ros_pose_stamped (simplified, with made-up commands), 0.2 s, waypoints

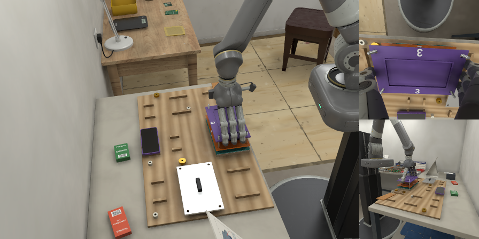R 463 14 86, 0 1 -100, -15 99 1, 152, tips 0 -112 163, 30 108 166, 0 108 166, -30 108 166. Base. Camera 560 1025 966, 6 -76 -65, -100 -2 -7
pose: {position: {x: 0.4631, y: 0.0143, z: 0.0858}, orientation: {x: 0.076, y: -0.997, z: -0.006, w: 0.001}}
gripper: {position: 0.1523}
thumb: {thumb_x: 0.0000, thumb_y: -0.1122, thumb_z: 0.1627}
index: {index_x: 0.0303, index_y: 0.1081, index_z: 0.1660}
middle: {middle_x: 0.0000, middle_y: 0.1078, middle_z: 0.1664}
ring: {ring_x: -0.0303, ring_y: 0.1080, ring_z: 0.1663}
base: {forward: 0.0000, left: 0.0000, turn_left: 0.000}

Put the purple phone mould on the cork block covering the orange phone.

pose: {position: {x: 0.4631, y: 0.0143, z: 0.0822}, orientation: {x: 0.075, y: -0.997, z: -0.005, w: 0.000}}
thumb: {thumb_x: 0.0000, thumb_y: -0.1006, thumb_z: 0.1698}
index: {index_x: 0.0303, index_y: 0.1028, index_z: 0.1694}
middle: {middle_x: 0.0000, middle_y: 0.1001, middle_z: 0.1705}
ring: {ring_x: -0.0303, ring_y: 0.1026, ring_z: 0.1692}
base: {forward: -0.0001, left: 0.0000, turn_left: 0.000}
